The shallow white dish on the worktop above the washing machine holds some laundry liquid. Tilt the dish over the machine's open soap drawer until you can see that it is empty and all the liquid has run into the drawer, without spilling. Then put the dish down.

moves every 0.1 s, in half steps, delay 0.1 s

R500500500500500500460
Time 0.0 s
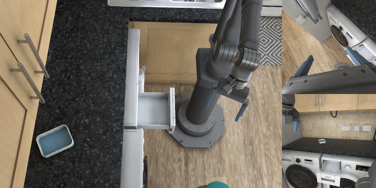C564 R579777365475582449410500543110

R494502499500502500460
R482506496502504500460
R463512490502506500460
R441516486504510500460
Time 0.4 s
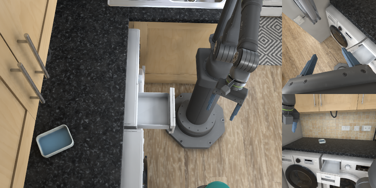C564 R576778365474583450411500545072

R421520484504514500471
R405526484504516500500
R397528485504518502500
R391530485506518503500
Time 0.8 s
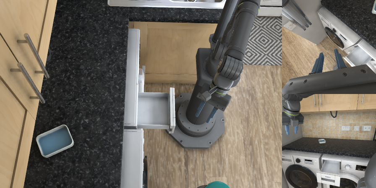C564 R558782362470584455416498554036

R393528487504518500500
R391528488504518500500
R394526493504516500500
R390526494502516500500
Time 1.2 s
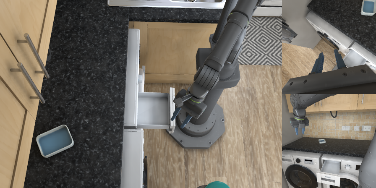C564 R535788360464586462423496564036

R394526497502516502500
R394528497502516502500
R394528497502516502500
R394528499500514502500
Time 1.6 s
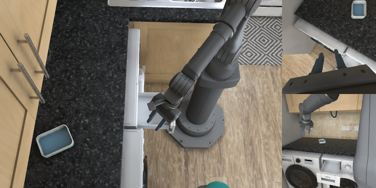C564 R512794359460586468431495572036

R392530499500514500500
R395530501500514500500
R391532503500514502500
R393530505500514504500
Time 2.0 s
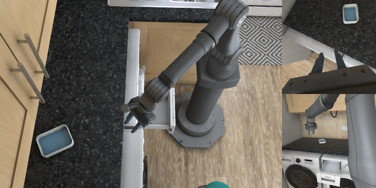C564 R489801360457586473439495579036

R395532505500512502500
R395534505498512502500
R399534505498512504500
R397534505498512504500
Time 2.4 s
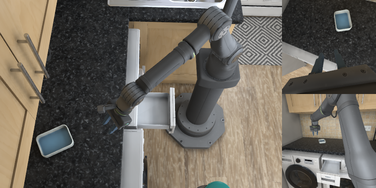C564 R466808362454586476447495585036

R394538509498512504500
R396538511496512504500
R396540511496512504500
R398542511496510504500
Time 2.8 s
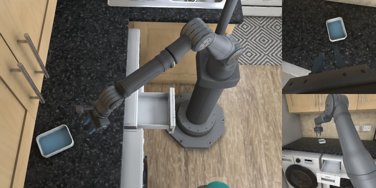C564 R444816364450584479455496589036

R398544513495510506500
R400544516495512506500
R400546516495512506500
R404548518495510508500
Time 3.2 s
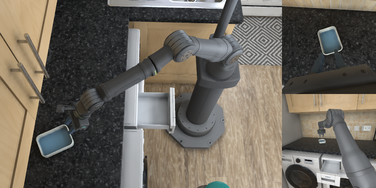C564 R422826368446582481463497593036

R414544519493508507500
R424540518493508507500
R442532516495506506500
R465520508498504504500
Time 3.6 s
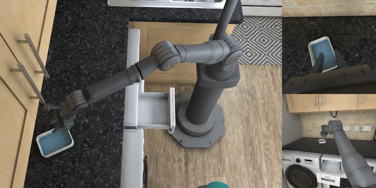C564 R404835372441579481469500595036

R481510504
hold
hold
R500498500
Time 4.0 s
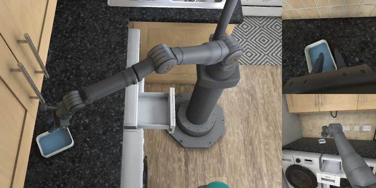C564 R401837373440578481470500595036

hold
R500502500
R500508500
R500516500
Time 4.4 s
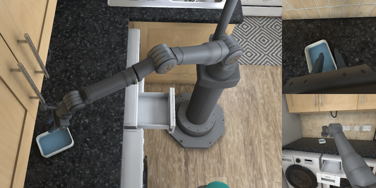C564 R401837373440578481470500595036

R498530500
R496542500
R492548497
R490542497
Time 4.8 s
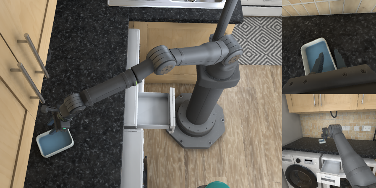C564 R400844373440578481470500595036

R490532497
R494518499
R498508500
hold
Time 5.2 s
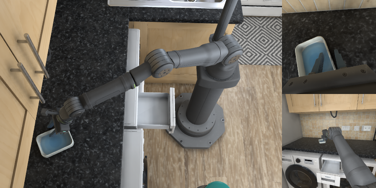C564 R398850373440578481470500595036

hold
hold
R500500500500500500464
hold
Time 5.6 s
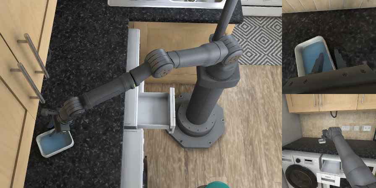C564 R398850373440578481470500595036

hold
hold
hold
hold
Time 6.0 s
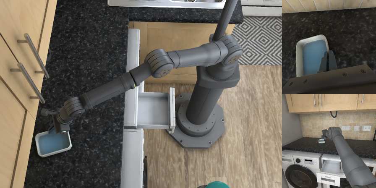C564 R398850373440578481470500595004

hold
R500494500
R500486500
R500472498
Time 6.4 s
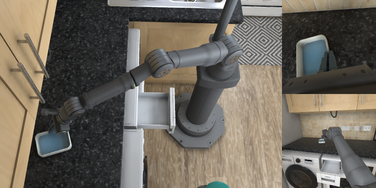C564 R398850373440578481470500595004

R500460498
R500460500
R500472500
R500484500
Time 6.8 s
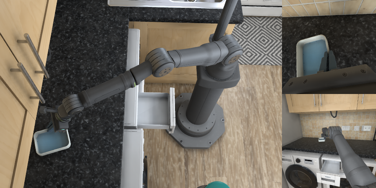C564 R398843373440578481470500595004

hold
hold
hold
hold
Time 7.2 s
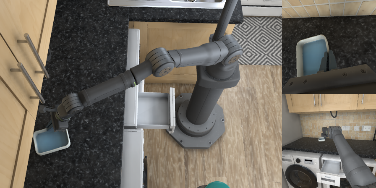C564 R398841373440578481470500595004

R502500502
R508498505
R521498512
R536498522498500500500
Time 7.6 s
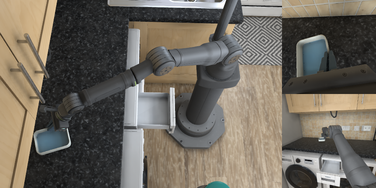C564 R400841373440578481470500595004

R557496534
R574496544
R585494551
R593494556500502498500
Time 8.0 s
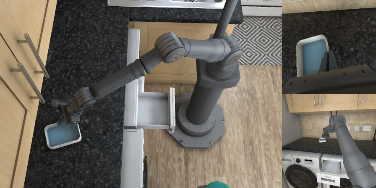C564 R413841381440577481470500595004

R599492557
R599496557
R596498558
R598498559
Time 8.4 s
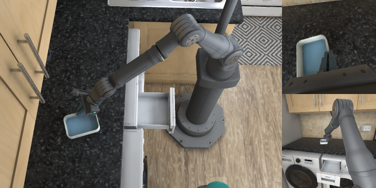C564 R434840393440578481470500596004

R597500556
R598500559500502500500
R596500558
R597498556
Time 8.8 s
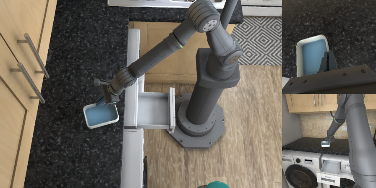C564 R455840405439577482471500596004

R596500558
R595500556
R595500556500502498500
R598500559
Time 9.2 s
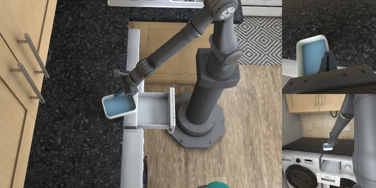C564 R476839416439577482471500596004

R596500558
R597502556
R598504559
R595508556
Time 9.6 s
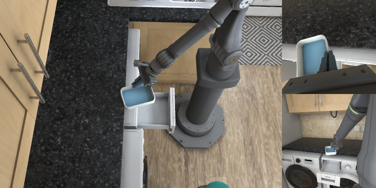C564 R497840429440578482471500596004

R591514554498502500500
R589520554
R576522546500502498500
R566524539502500498500
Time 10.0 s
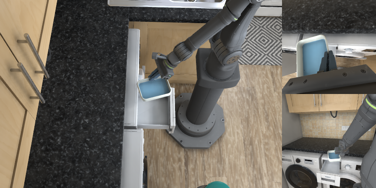C564 R517843440439577482472500596004

R547526529506498497500
R532522521511498495500
R515522512517496492500
R504520504523494490500
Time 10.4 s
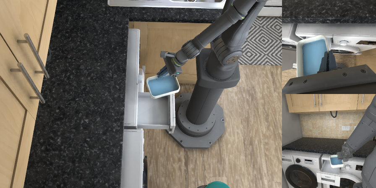C564 R526848446442580486471495596004

R494520501527492489500
R492520499527492489500
R490520495527492489500
R489518493527490491500
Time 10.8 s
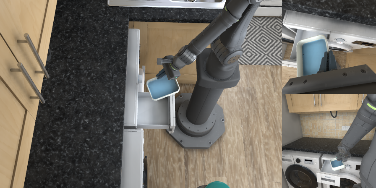C564 R525853446450586500464479591004

R489516493527490491500
R489514491529492491500
R489510489529492491500
R490504485529492491500
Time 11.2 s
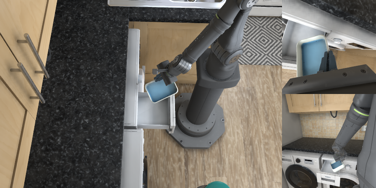C564 R523856445456588516456463582004

R490498485529492491500
R488492483529492491500
R488484481531490493500
R488478479533490493500
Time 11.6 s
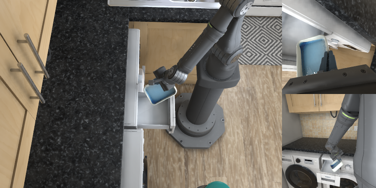C564 R520855441460586533448450569004

R488474477533490493500
R488476477531492493500
R492482481523494496500
R495488485514496497500
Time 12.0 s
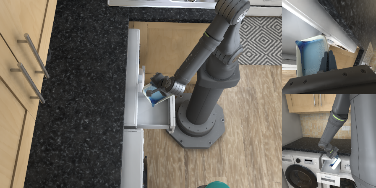C564 R518850437462578550441438552004

R499494494
R498498498502498500500
hold
R502500500500500500500
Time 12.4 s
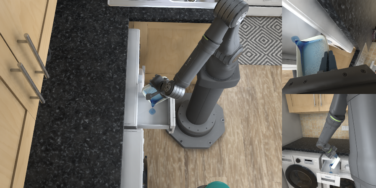C564 R517849436461576553440436548004

hold
hold
R498496496504500498500
R497494492508498499500
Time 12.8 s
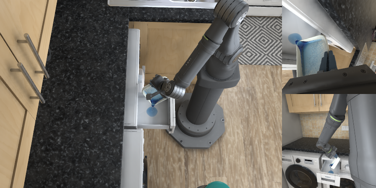C564 R517849436461575553440436548004

R495490485516494498500
R494484477526492497500
R493484471532492497500
R493486471530492497500
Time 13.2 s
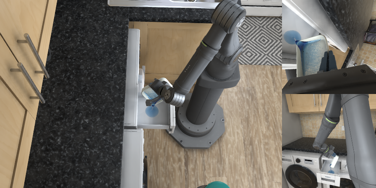C564 R516847432460568562437431535004

R495488473524492497500
R496490479520494498500
R497494486514496499500
R499498492508498501500
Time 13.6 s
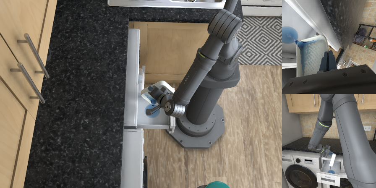C564 R515845427458556571434427519004

R500498496504500500500
R500498496504500498500
R500498498504498498500
R500500498
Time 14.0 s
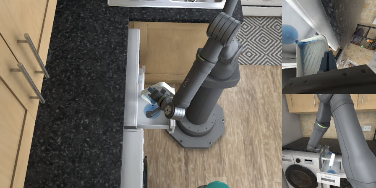C564 R515844425458554573434427516004

R500500498504500500500
R498498496504500500500
hold
R500498498502498498500
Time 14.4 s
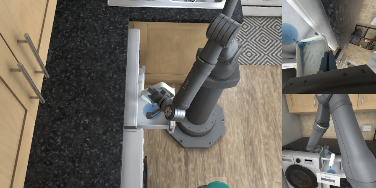C564 R515844425457552574434426514004

R500498496504498498500
hold
R500498496502500500500
R500498498504500500500
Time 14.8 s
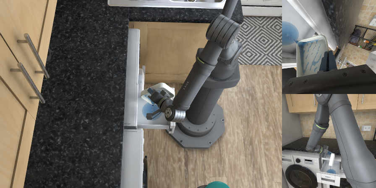C564 R515844424457551574433426512004

R500500496
R500500496
R500498496504498498500
hold
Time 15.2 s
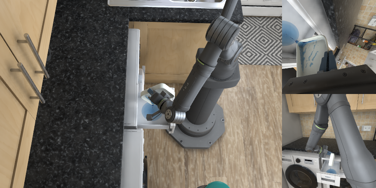C564 R515844424457550575434426511004

R500500498504500500500
R500498498504500500500
R498498496
R498498496502498500500
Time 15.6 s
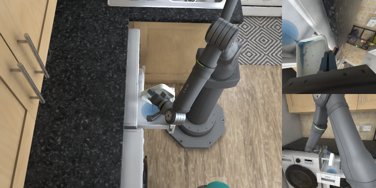C564 R515844423456547576433426508004

R500500496504498500500
R500498498
R500498498502500498500
R500498498502500498500
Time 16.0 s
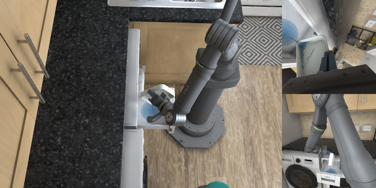C564 R514844422455546577433426506004

R500500496504500500500
R498500496504498500500
R500498496504498500500
R500498498
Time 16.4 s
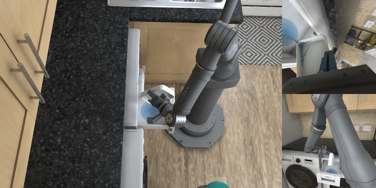C564 R514844422455544577433426504004

R501500494506500499500
R501498490510498499500
R502498484514496499500
R500498480518494500500
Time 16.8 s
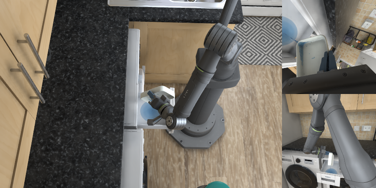C564 R515843420454540579433426499004

R498500478520494500500
R500500478522494502500
R502500480520494502500
R502500482518496500500
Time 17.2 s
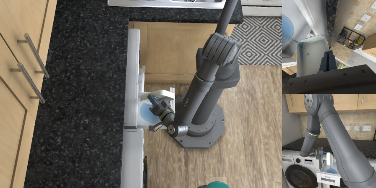C564 R514843415450528582434427485004

R501500486514496499500
R501502488512496501500
R501500492508498501500
hold
